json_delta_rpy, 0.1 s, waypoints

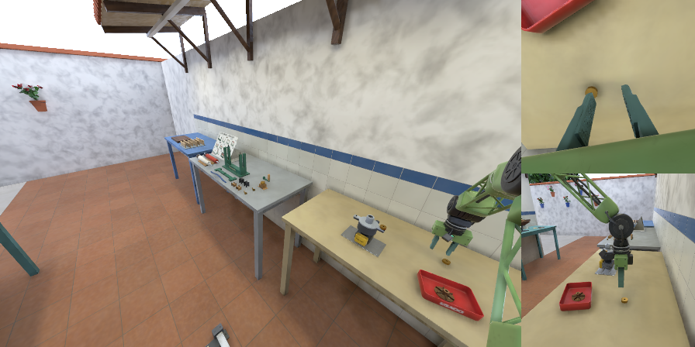R 959 -114 64, 0 0 -100, 11 99 0, 44. Base. Camera 16 247 740, 74 51 -43, 57 -82 0

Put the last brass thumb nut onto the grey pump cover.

{"arm": {"position": {"x": 8.8, "y": -30.4, "z": -20.0}, "rotation": {"roll": 0.0, "pitch": 0.0, "yaw": 15.5}}, "base": {"forward": 0.0, "left": 0.1, "turn_left": 0.0}}
